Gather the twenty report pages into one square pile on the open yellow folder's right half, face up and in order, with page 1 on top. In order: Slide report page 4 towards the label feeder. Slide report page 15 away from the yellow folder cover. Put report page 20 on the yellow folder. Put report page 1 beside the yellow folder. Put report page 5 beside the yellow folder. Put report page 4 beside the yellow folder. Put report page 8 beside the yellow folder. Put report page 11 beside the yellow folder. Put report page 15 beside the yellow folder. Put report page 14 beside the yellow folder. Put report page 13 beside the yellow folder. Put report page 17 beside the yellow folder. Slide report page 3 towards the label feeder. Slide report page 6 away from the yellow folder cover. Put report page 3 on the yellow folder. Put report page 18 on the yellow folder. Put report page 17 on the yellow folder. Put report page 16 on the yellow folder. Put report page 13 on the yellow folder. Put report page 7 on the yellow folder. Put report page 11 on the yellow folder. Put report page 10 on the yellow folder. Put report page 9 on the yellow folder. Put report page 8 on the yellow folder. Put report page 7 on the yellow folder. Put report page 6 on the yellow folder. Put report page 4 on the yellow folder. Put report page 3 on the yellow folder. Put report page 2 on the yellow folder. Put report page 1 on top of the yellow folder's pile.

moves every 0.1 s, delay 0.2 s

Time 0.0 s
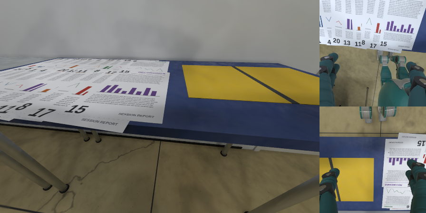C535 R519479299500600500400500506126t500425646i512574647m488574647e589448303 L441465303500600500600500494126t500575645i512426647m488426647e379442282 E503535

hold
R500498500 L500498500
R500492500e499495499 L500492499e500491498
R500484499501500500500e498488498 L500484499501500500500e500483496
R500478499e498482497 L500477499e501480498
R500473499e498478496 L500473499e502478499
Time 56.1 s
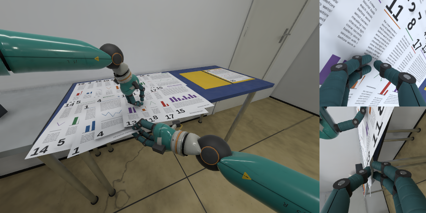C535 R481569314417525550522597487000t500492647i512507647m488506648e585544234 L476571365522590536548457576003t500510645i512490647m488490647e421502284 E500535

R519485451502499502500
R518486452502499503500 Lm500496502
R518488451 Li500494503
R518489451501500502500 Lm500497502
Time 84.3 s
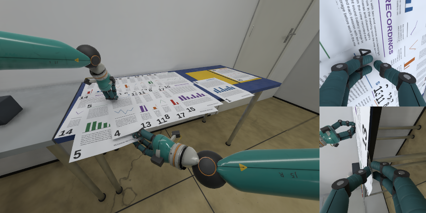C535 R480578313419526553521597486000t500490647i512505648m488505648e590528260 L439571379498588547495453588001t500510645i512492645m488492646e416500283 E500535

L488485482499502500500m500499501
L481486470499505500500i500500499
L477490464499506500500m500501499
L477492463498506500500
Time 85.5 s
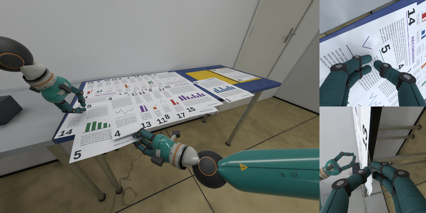C535 R480578313419526553521597486000t500490647i512505648m488505648e590528260 L416566343505590543511457590003t500510645i512490646m488491646e377493256 E500535

L502510487500501500500
L507504481500502500500
L509502477499502500500i500498502m500498501
L508501479i500497502m500497502
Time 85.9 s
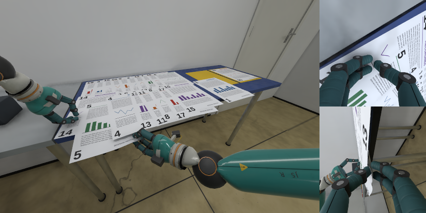C535 R480578313419526553521597486000t500490647i512505648m488505648e590528260 L413571335507590542514457589001t500510645i512492645m488492645e373493250 E500535

L506495489499501500500i500496502m500496502
L505489503i500496502e500492505
L510485523501498500500i500498501m500498501
L516486537501495500500i500501500m500501500
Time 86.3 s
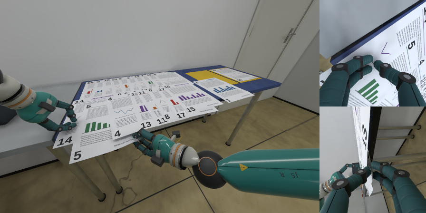C535 R480578313419526553521597486000t500490647i512505648m488505648e590528260 L416570327508591541516458589002t500510645i512491646m488491647e371492246 E500535

L519488543501494500500
L520490545501493500500
L520494544502493500500
L520499544502494500500
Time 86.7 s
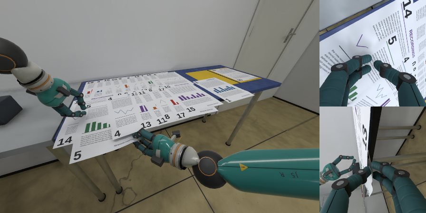C535 R480578313420526553521597486000t500490647i512505648m488505648e590528260 L423564341506590543511457589003t500510645i512490647m488490647e378494257 E500535

L519504544502494501500
L519507544502494501500
L520511544502494500500
L519514542502494500500
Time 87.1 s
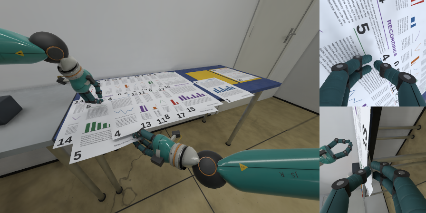C535 R480578313420526553521597486000t500490647i512505648m488505648e590528260 L431564361501589545502455589003t500510645i512491647m488491647e393498271 E500535

L512515528
L505514513
L500510503
Li500499500m500499500
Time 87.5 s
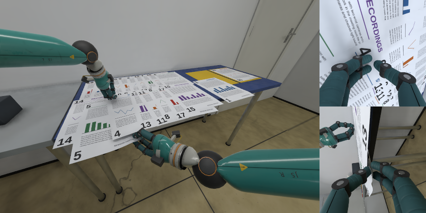C535 R480578313420526553521597486000t500490647i512505648m488505648e590528260 L439569378498589546495454589003t500510645i512491647m488491647e414500282 E500535

hold
L499503500500499500500i500497501
Lm500497501
Li500496502m500496501
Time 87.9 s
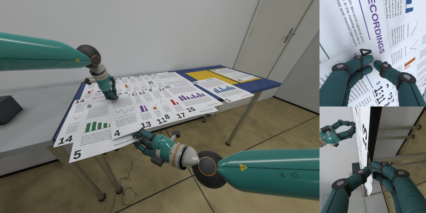C535 R480578313419526553521597486000t500490647i512505648m488505648e590528260 L439571379498588547495453588000t500510645i512493646m488493646e416501283 E500535

R501501497 Li500495502
R509504479503500504500e510509482 Lm500496501
R517508459506500508500e517515468 Li500495502
R519509448506500509500 Li500495502m500496502
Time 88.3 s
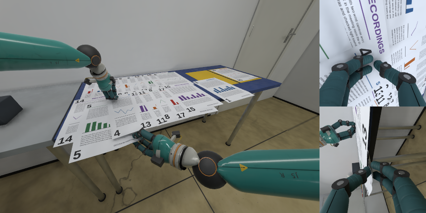C535 R480578312419526553521597486000t500490647i512505648m488505648e590528260 L439571379497588547495453588001t500510645i512493646m488492646e416501283 E500535

R518508448504500507500 Li500494502
R518507449503500504500 Lm500495502
R519506449502499503500 Li500494503
R520503450 Li500494503
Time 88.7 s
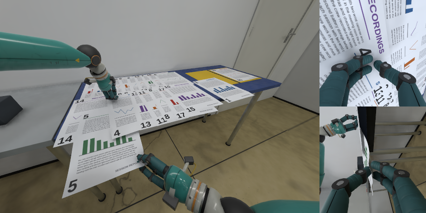C535 R488581292418513555510599493000t500491647i512505648m488505648e598533246 L439571379497588547495453588002t500510645i512492646m488492646e416501283 E500535

R520500452501500501500
R521495457 Li500493503
R523488466500500499500e524487484
R528478483499499498500
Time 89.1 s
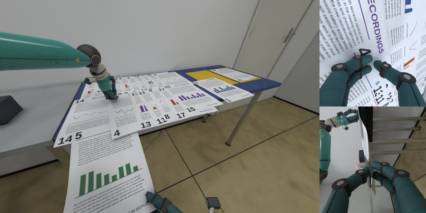C535 R497582270417509555508600495000t500491647i512505648m488505648e607533233 L439571379497588547495453588002t500510645i512491646m488491646e416501283 E500535

R532468501498500497500
R533462511497500497500 Lm500495502
R532460514498500497500
R531459518499500498500 Li500493503
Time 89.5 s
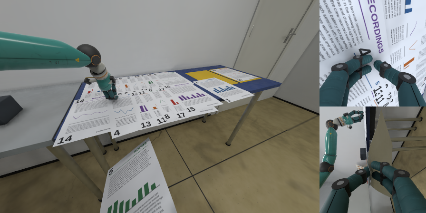C535 R509573261418513555511599493000t500491647i512505648m488505648e620523228 L439571379497588547495453588002t500510645i512491646m488491646e416501283 E500535

R529459520 Lm500496502
R529458522 Li500493502
R528458522 L499503499
R527458522e514445503 L499498499i500492502
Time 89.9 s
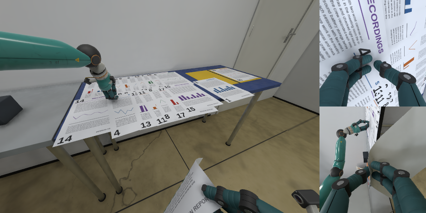C535 R523555268418518555515598490000t500491647i512505648m488505648e633502230 L439570379497588547495453588003t500510645i512491647m488490647e416501283 E500535

R527459523 L500491499
R528460525 L501475499500501500500
R527462526500501500500 L504463498500503500500i500502500m500502499
R525462529500502500500 L512469494499507500500i500506498m500503498
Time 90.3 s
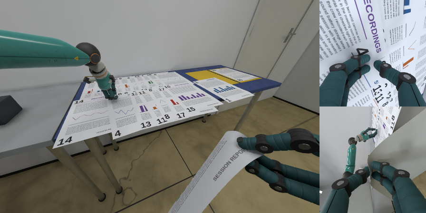C535 R536537278418518555515598490000t500491647i512505648m488505648e639478230 L439569379497588547495453588007t500510645i512486648m488487648e415500283 E500535

R524462531500503501500 L520482491499511500500
R523462531500503501500 L526490491499514500500m500502499
R522461530500503501500 L530494489498515501500
R520463532500504501500 L532497488498516501500i500501500
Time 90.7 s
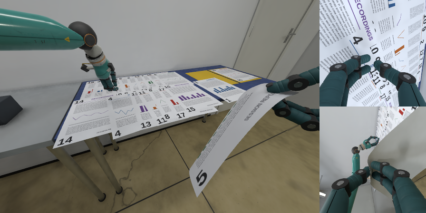C535 R548520291420518557515598490000t500491647i512505648m488505648e640459226 L444556376502589547504453588004t500510645i512489647m488489647e410495283 E500535

R518465536500504500500 L532497488499517500500
R515467539500504500500 L532497488499517500500
R512468542500505501500 L532497489498516500500
R510470543500505501500 L532497489498516500500
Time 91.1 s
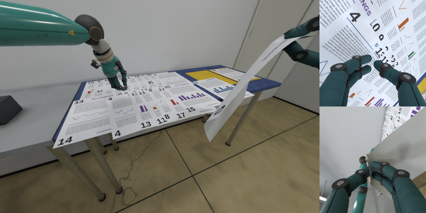C535 R557503306423518561514598489000t500491647i512505648m488505648e639449222 L458554372512590543526456586003t500510645i512490647m488490646e411495284 E500535

R508473544500504500500 L530497490499515500500
R502481547500504500500 L518498493499510500500
R496490551500504501500
R491497553500503501500 L500501500
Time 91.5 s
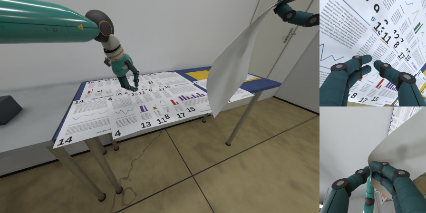C535 R561490325427518566514598488000t500491647i512505648m488505648e638450227 L473552367521590537546457578003t500510645i512490647m488490646e415494286 E500535

R489499553500503500500
R488500552500504500500
R488501552e477501545
R488501553500503500500
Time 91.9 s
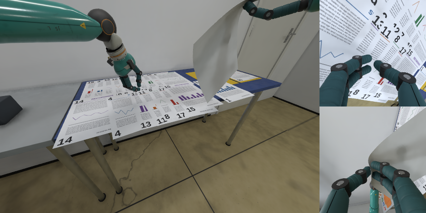C535 R558487348429517569512599488000t500491647i512505648m488505648e634456244 L474552366522591536548458577003t500510645i512490647m488490646e416494286 E500535

R488500553500504500500
R488502552499504500500
R489501549e464497538
R493501530500502500500e476498523
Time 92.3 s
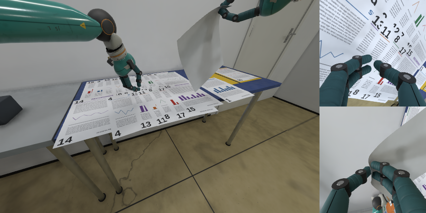C535 R553487372433517572512599488000t500491647i512505648m488505648e623457264 L474552366522591536548458577003t500510645i512490647m488490646e416494286 E500535

R498501509
hold
R501503499
hold
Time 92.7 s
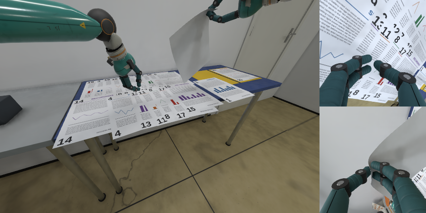C535 R549487385434517573512598487000t500491647i512504648m488505648e613456274 L474552366522591536548458577003t500510645i512490647m488490646e416494286 E500535

hold
R500501500 L500499500
R500501500
R500501501 L500499501
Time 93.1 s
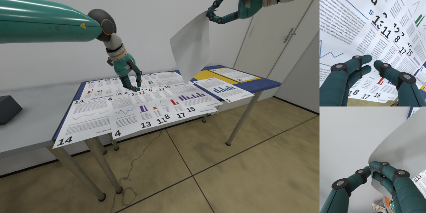C535 R549487385435518574512598487000t500491647i512504648m488505648e613456274 L474552366522591536548458577003t500510645i512490647m488490646e416494286 E500535

hold
hold
hold
hold
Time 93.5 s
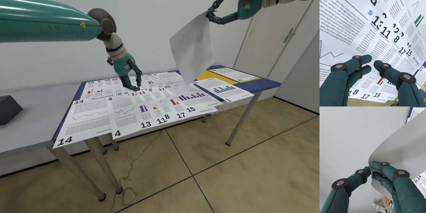C535 R549488386435517574512598487000t500491647i512504648m488505648e612456275 L474552366522591536548458577003t500510645i512490647m488490646e416494286 E500535

hold
hold
hold
hold
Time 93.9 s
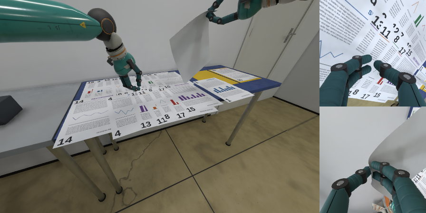C535 R549488386435517574512598487000t500491647i512504648m488505648e612456275 L474552366522591536548458577003t500510645i512490647m488490646e416494286 E500535

hold
hold
hold
B500499501
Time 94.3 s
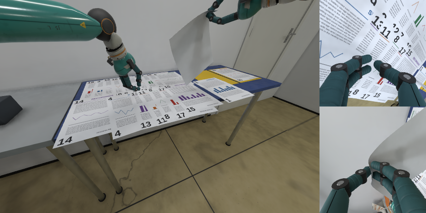C535 R549488386435517574512598487000t500491647i512504648m488505648e612456275 L474552366522591536548458577003t500510645i512490647m488490646e416494286 E500535

B501495502
B502491504
B503487505
B504483507
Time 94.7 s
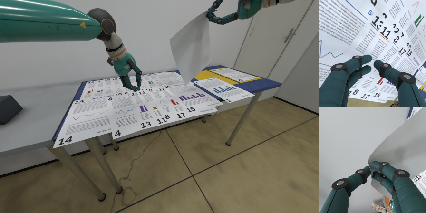C535 R549488386435518574512598487000t500491647i512504648m488505648e613456275 L474552366523591536548458577003t500510645i512490647m488490646e416494286 E500535

B505480509
B506477511
B507473512
B508470514
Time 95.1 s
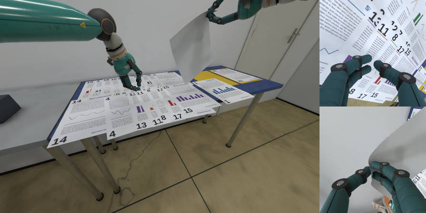C535 R549488386435518574512598487000t500491647i512504648m488505648e613456275 L474552366523591536548458577003t500510645i512490647m488490646e416494286 E500535

B508468515
B509466515
B509464516
B509463517
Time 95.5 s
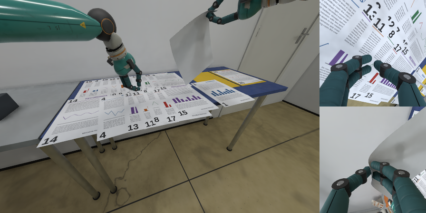C535 R549488386435518574512598487000t500491647i512504648m488505648e612456275 L474552366522591536548458577003t500510645i512490647m488490646e416494286 E500535

B509463517
B510463516
B510464516
B509465516
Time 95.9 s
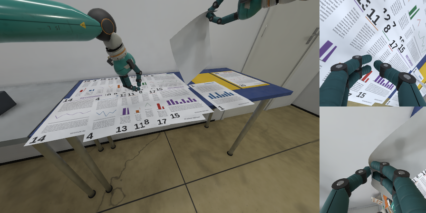C535 R549488386435518574512598487000t500491647i512504648m488505648e612456275 L474552366522591536548458577003t500510645i512490647m488490646e416494286 E500535

B508466516
B508467515
B508469514
B507472513
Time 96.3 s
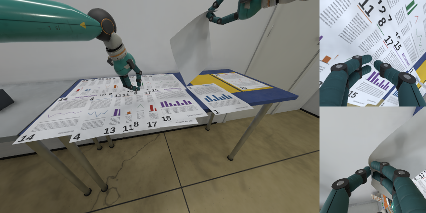C535 R549488386435518574512598487000t500491647i512504648m488505648e612456275 L474552366522591536548458577003t500510645i512490647m488490646e416494286 E500535

B506476511
B505479509
B505482508
B504486506
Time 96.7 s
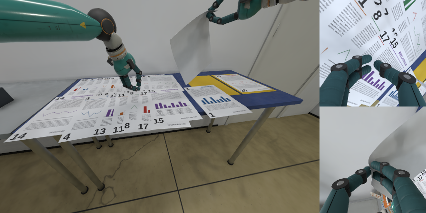C535 R549488386435518574512598487000t500491647i512504648m488505648e612456274 L474552366522591536548458577003t500510645i512490647m488490646e416494286 E500535

B502491504
B501495503
hold
hold
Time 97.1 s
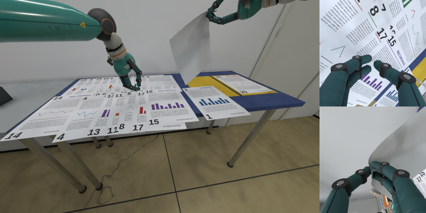C535 R549488386435517574512598487000t500491647i512504648m488505648e612456274 L474552366522591536548458577003t500510645i512490647m488490646e416494286 E500535

hold
hold
hold
hold
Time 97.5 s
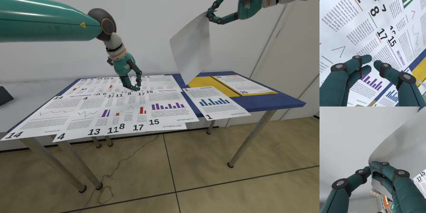C535 R549488386435518574512598487000t500491647i512504648m488505648e612456275 L474552366522591536548458577003t500510645i512490647m488490646e416494286 E500535

R507518491499500499500
R514535482498500499500
R520538477497500498500
R524533474496499496500
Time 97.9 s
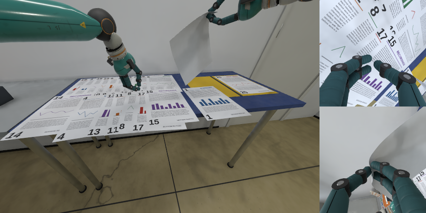C535 R551491384435518574513598486000t500491647i512504648m488505648e614458274 L474552366523591536548458577003t500510645i512490647m488490646e416494286 E500535

R525530472495499495500
R526530471495500495500
R527531471494500495500
R527531472494500495500
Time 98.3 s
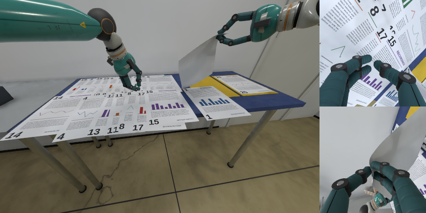C535 R561506373436526572518597481000t500491647i512504648m488505648e622461266 L474552366522591536548458577003t500510645i512490647m488490646e416494286 E500535

R526531472494500495500
R526532472494499495500
R526533474494499495500
R524535476494500495500
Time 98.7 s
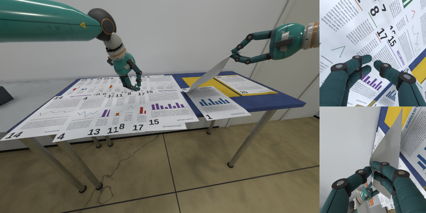C535 R572521360438537570524593472000t500491647i512504648m488505648e628460258 L474552366523591536548458577003t500510645i512490647m488490646e416494286 E500535

R522537477494500495500
R521538478494500494500
R521540480493500494500
R519540483493500494500
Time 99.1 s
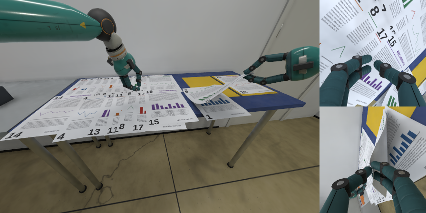C535 R583536349441547566531588465000t500491647i512504648m488505648e631461253 L474552366522591536548458577003t500510645i512490647m488490646e416494286 E500535

R516539486493500494500
R513537488494500494500e493506512
R511535489494500494500e493508512
R509528492495500495500e494508509
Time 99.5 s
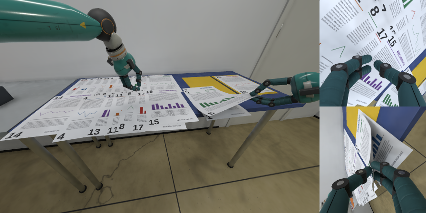C535 R592554341446559560539581456000t500491647i512504648m488505648e630465254 L474552366522591536548458577003t500510645i512490647m488490646e416494286 E500535

R506517495496500497500e497505505
Re499501502
hold
hold
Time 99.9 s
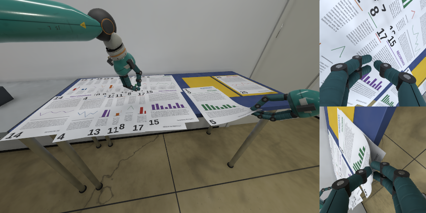C535 R596566337450567555545575450000t500491647i512504648m488505648e628468258 L474552366522591536548458577003t500510645i512490647m488490646e416494286 E500535

hold
hold
hold
R500499500
hold
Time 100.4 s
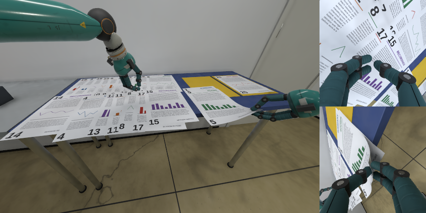C535 R596566337450567555545574450000t500491647i512504648m488505648e628468258 L474552366522591536548458577003t500510645i512490647m488490646e416494286 E500535

hold
hold
R501501500
R502503500
Rt500503498i500498499m500498498
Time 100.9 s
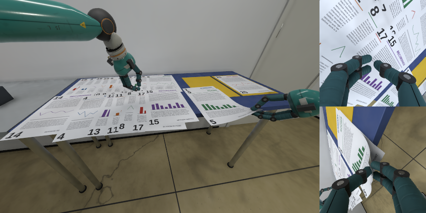C535 R596566337450567555545574450000t500491647i512504648m488505648e628468258 L474552366522591536548458577003t500510645i512490647m488490646e416494286 E500535

Rt500498498i500505499m500505498
Rt500494499i500509499m500509499
Rt500493499i500510499m500509499
Rt500495500
